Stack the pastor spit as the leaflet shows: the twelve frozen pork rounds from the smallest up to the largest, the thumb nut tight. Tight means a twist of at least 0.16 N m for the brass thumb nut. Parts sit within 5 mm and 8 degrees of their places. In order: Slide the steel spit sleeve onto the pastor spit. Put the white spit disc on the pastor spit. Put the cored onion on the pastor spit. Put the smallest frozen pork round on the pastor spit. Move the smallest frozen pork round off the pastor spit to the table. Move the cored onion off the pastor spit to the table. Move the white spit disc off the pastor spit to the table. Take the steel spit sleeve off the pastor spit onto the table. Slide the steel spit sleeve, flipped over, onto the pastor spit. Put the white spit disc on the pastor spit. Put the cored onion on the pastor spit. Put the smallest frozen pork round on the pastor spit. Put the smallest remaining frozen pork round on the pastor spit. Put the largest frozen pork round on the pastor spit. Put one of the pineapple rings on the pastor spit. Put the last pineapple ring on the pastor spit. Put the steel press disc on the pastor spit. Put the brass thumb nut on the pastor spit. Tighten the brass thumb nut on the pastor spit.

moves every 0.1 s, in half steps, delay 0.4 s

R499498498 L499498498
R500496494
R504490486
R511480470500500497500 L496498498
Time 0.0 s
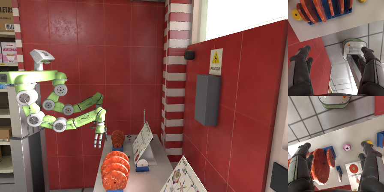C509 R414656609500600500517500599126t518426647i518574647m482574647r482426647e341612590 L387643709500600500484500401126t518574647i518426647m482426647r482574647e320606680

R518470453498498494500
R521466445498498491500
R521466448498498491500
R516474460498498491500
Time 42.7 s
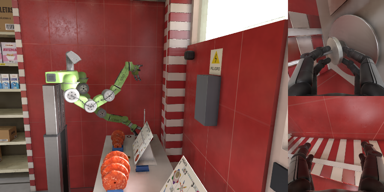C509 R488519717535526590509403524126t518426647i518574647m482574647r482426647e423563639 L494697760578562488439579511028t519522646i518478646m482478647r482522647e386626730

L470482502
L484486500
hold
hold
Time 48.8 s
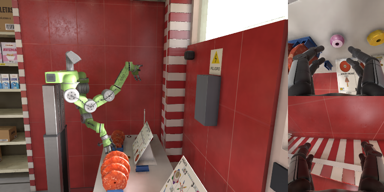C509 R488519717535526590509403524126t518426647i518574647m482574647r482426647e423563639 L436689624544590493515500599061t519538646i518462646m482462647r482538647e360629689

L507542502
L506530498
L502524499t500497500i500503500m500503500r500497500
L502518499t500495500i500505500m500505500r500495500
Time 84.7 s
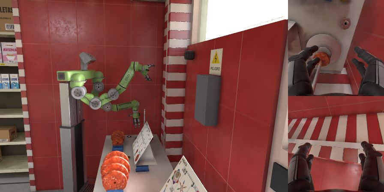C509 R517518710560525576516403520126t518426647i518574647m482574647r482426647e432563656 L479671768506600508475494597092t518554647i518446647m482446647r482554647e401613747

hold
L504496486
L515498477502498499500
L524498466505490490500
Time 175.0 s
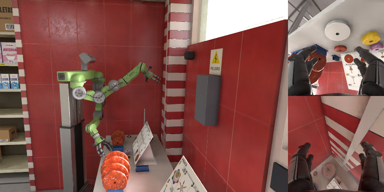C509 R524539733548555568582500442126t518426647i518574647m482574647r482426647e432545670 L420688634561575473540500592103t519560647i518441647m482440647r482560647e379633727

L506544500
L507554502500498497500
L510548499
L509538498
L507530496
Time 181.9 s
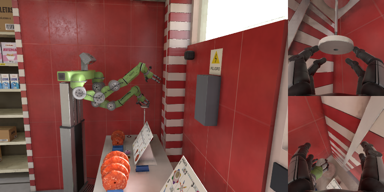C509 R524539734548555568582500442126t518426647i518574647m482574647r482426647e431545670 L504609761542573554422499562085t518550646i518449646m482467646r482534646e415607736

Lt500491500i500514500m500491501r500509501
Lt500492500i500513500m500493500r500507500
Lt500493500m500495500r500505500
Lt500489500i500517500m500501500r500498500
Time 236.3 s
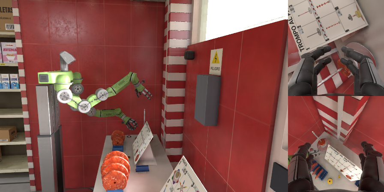C509 R502573692545577546571500430126t518426647i518574647m482574647r482426647e411560635 L476667733574559467455580540024t518520647i518480647m482480647r482520647e362618718

L460494453523526515500
L455496457524526516500
L449494462526524515500
L444494466527522513500
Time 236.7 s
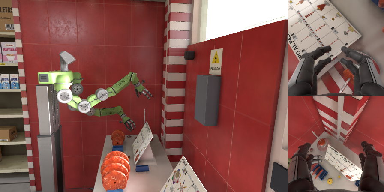C509 R502573692545577546571500430126t518426647i518574647m482574647r482426647e411560635 L471666721562569463458569558024t518520647i518480647m482480647r482520647e361616714

L441494471527520513500e473486481
L435494477530520514500
L432494482532518512500
L430496486532518512500e463504484
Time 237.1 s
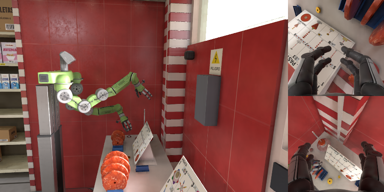C509 R502573692545577546571500430126t518426647i518574647m482574647r482426647e411560635 L462665712547582467463553577024t518520647i518480647m482480647r482520647e357614710

Re503498500 L431496490532516512500e461514489
L429498495533514511500
L432502500535512510500
L436510505535510507500
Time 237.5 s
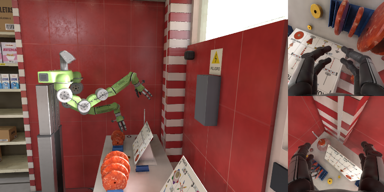C509 R502573692545576546571500430126t518426647i518574647m482574647r482426647e410560635 L449664707535591479472531591024t518520647i518480647m482480647r482520647e349612706

L451516508528508505500
L471518506520504504500
L488514505511502504500
hold
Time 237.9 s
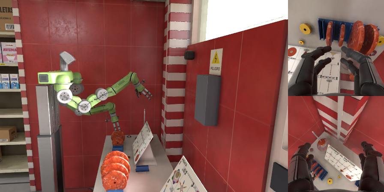C509 R502573692545577546571500430126t518426647i518574647m482574647r482426647e411560635 L432664706526596502481503598024t518520647i518480647m482480647r482520647e339613704

L499502498
hold
hold
hold
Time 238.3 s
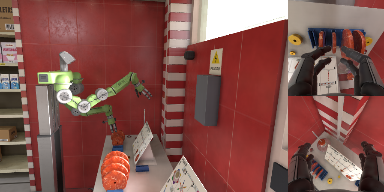C509 R502573692545576546571500430126t518426647i518574647m482574647r482426647e411560635 L425668708524596516485488598024t518520647i518480647m482480647r482520647e334614704

hold
L500500500
hold
hold
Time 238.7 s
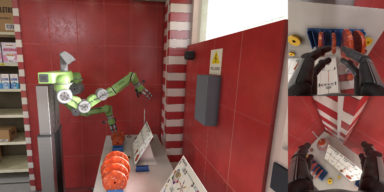C509 R502573692545577546571500430126t518426647i518574647m482574647r482426647e411560635 L426668708524596516485487598024t518520647i518480647m482480647r482520647e334614704

L497498500
hold
L497500500
L502510499502500499500
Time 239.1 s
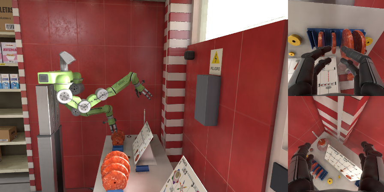C509 R502573692545576546571500430126t518426647i518574647m482574647r482426647e411560635 L426668709524596516485487598024t518520647i518480647m482480647r482520647e334614704

L506524500
L510540502502498499500
L512550505
L513546502
L508536501
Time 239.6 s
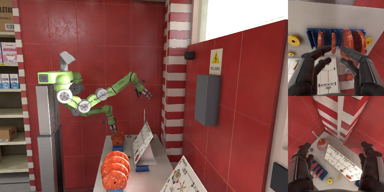C509 R502573692545576546571500430126t518426647i518574647m482574647r482426647e411560635 L426669709524596516485487598024t518520647i518480647m482480647r482520647e334615704

L506528500
L504524499t500498500i500502500m500503500r500498500
L502518499t500495499i500507498m500507498r500493498
L502510499t500498500i500502500m500502500r500498500
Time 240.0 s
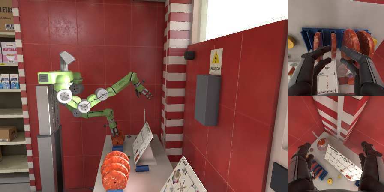C509 R502573692545576546571500430126t518426647i518574647m482574647r482426647e411560635 L429679710524596517484486598024t518520647i518480647m482480647r482520647e337618704

hold
hold
hold
L499502498t500495500i500504500m500505500r500495500
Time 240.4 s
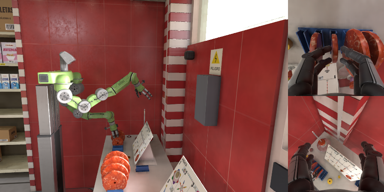C509 R502573692545576546571500430126t518426647i518574647m482574647r482426647e410560635 L430684710524596517484486598019t518518646i518482646m482482646r482518646e338620703

L500504500
Lt500495500i500505500m500505500r500495500
Lt500499500i500501500m500502500r500499500
Lt500487494i500518492m500519491r500481491
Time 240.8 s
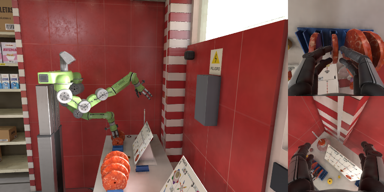C509 R502573692545576546571500430126t518426647i518574647m482574647r482426647e411560635 L430685710524596517484486598018t518517647i518483646m482483647r482517647e338620703

Lt500475486i500535479m500535478r500465478
Lt500467479i500544468m500544467r500456467
L497496500t500469480m500543469r500457469
L494486500i500542470
L492470499r500458470
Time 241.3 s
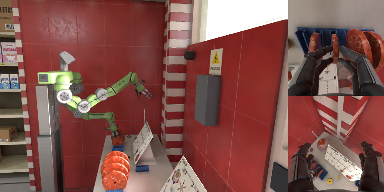C509 R502573692545576546571500430126t518426647i518574647m482574647r482426647e411560635 L430685710524596517484487598011t518513647i518486646m482486647r482513647e338620703

L486448496
L482426497
L483414496
L486406493
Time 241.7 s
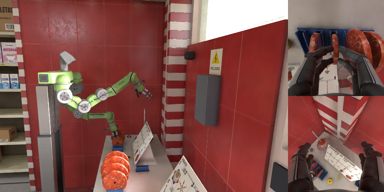C509 R502573692545577546571500430126t518426647i518574647m482574647r482426647e410560635 L430685710524596517485487598008t518512646i518487645m482487646r482512645e338620703

L487396490
L491392492503498500500
L508398509513500497500
L525408529523500493500
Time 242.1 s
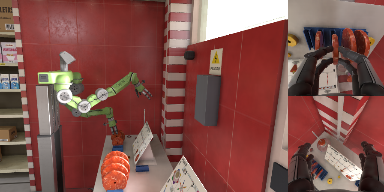C509 R502573692545576546571500430126t518426647i518574647m482574647r482426647e410560635 L427671709525595517484487598008t518511645i518487645m482488646r482512645e335615704

L539426546532500491500
L547442555536502490500
L550454555538504489500
L550458552538504489500
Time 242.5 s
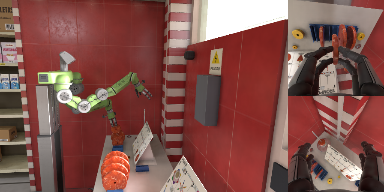C509 R502573692545576546571500430126t518426647i518574647m482574647r482426647e411560635 L426649710526594521484483597008t518511645i518487645m482488646r482512645e336609704

L550460549538504489500
L550460549539506490500
L549462545539506490500
L551462541539508490500
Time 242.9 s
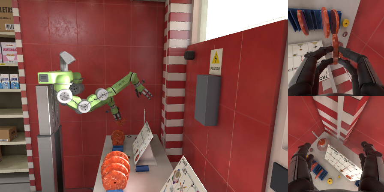C509 R502573692545577546571500430126t518426647i518574647m482574647r482426647e411560635 L436636721532585542483461591008t518511645i518487645m482488646r482512645e344609703

L553462537539508493500
L553462534539508493500
L552464529539510493500
L551466525539510496500
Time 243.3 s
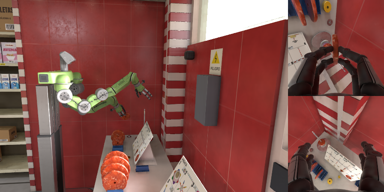C509 R502573692545576546571500430126t518426647i518574647m482574647r482426647e410560635 L448628733539568562483439578008t518511645i518487645m482488646r482512645e351611702

L551466522539510496500
L553466518539512496500
L553470513538512499500
L553474510538512499500
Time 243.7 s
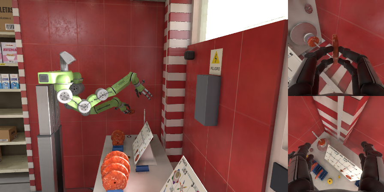C509 R502573692545576546571500430126t518426647i518574647m482574647r482426647e410560635 L460620741545548575485421559008t518511645i518487645m482487646r482512645e358613701

L553478507538512499500
L555484506538512502500
L556490504538512502500
L558500503538512502500
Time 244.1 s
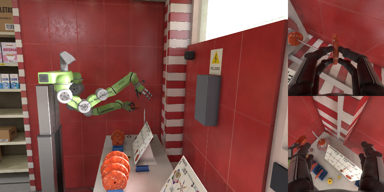C509 R502573692545576546571500430126t518426647i518574647m482574647r482426647e410560635 L471612746551526582487408537008t518511645i518487645m482487646r482512645e364614701

L556516504534510503500
L552528508527508503500
L535528510517506501500
L515520508
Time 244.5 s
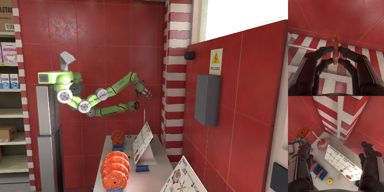C509 R502573692545576546571500430126t518426647i518574647m482574647r482426647e410560635 L484608747557504582490401512008t518511645i518487645m482487646r482512645e371615701

L503510503
hold
Lt500471482i500543469m500543469
hold
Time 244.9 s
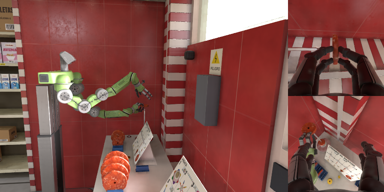C509 R502573692545576546571500430126t518426647i518574647m482574647r482426647e410560635 L495612749561490579493401493008t518511645i518487645m482487646r482512645e379616702

L497498497501502502500
L496504498
L495508497503500503500
L495512497501500504500
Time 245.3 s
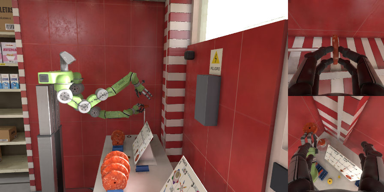C509 R502573692545576546571500430126t518426647i518574647m482574647r482426647e410560635 L495614750562489578492401492008t518511645i518487645m482487646r482512645e379616703

L495514497
L495516497501500502500
L496516498
L497516500
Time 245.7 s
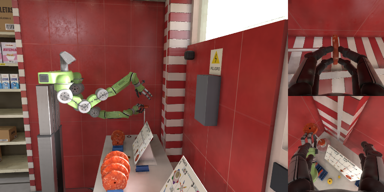C509 R502573692545577546571500430126t518426647i518574647m482574647r482426647e410560635 L495615750562490578494401492008t518511645i518487645m482488646r482512645e378617703

L497516500
L497512497
L497506497
hold
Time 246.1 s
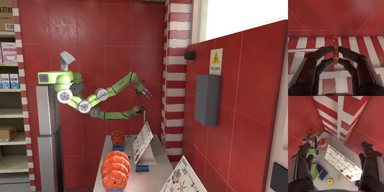C509 R502573692545576546571500430126t518426647i518574647m482574647r482426647e410560635 L495618749563490577496400491008t518511645i518487645m482488646r482512645e378617702

L497498500
hold
hold
L497502497
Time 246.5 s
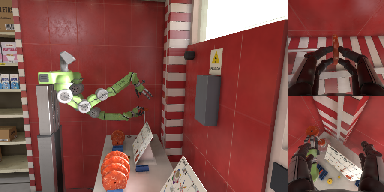C509 R502573692545577546571500430126t518426647i518574647m482574647r482426647e410560635 L495622749563490577496400491008t518511645i518487645m482488646r482512645e378618702

L497506497
L496514498
L497520500t500477487i500535478m500535478r500467480
L497530500t500492497i500513495m500513495r500487495
L499536498498500501500t500501500i500500501m500500501r500500501
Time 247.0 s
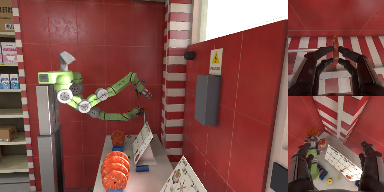C509 R502573692545577546571500430126t518426647i518574647m482574647r482426647e410560635 L495623749563490577496400491008t518511645i518487645m482488646r482512645e378618703

L499554498489500509500t500501500i500499500m500499500r500501500
L498570501480500514500t500501499i500499499m500499499r500501499
L501574504476500518500t500501499i500498499m500499499r500501499
L502570506473500523500
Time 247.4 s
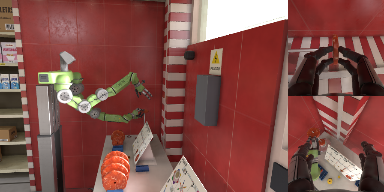C509 R502573692545576546571500430126t518426647i518574647m482574647r482426647e410560635 L495628750563491577496400491010t518512646i518486646m482486646r482512646e379619703

L504568505471500525500t500504500i500496500m500496500r500505500
L504568505470500523500t500504501i500496501m500496500
L502572506471500522500t500505501i500495501m500496500r500505500
L502572506476500521500i500496501r500503501
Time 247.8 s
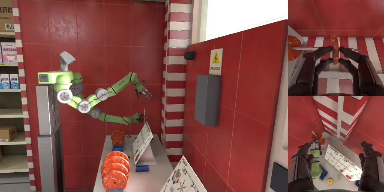C509 R502573692545576546571500430126t518426647i518574647m482574647r482426647e410560635 L495644750562509578507400505015t518514645i518484646m482484646r482515646e381619703

L501566504482500516500
L501554502489500509500i500499500
L497538497i500501500m500500501
L496524495i500502500
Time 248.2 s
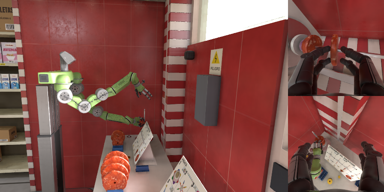C509 R502573692545576546571500430126t518426647i518574647m482574647r482426647e410560635 L496660752559534573523406525025t518519646i518478647m482480646r482520646e385615704

L491512492
L488504489
L488504486
L488508486i500502499
